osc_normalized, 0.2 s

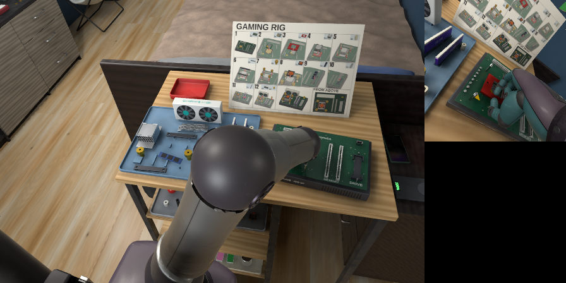R 490 -160 61, 5 5 -100, 100 2 5, 2, tips 18 34 107, 19 56 108, 7 45 63, -10 43 56, -22 42 51. Base. Camera -109 -193 774, 62 28 -73, 33 -94 -8

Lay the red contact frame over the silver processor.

[0.006, -0.004, -0.014, 0.019, -0.038, -0.007, 1.00, 0.000, 0.000, 0.000, 0.000, 0.000, 0.000, 0.000, 0.000, 0.000, 0.000, 0.000, 0.000, 0.000, 0.000, 0.000, 0.000, 0.000, 0.000]
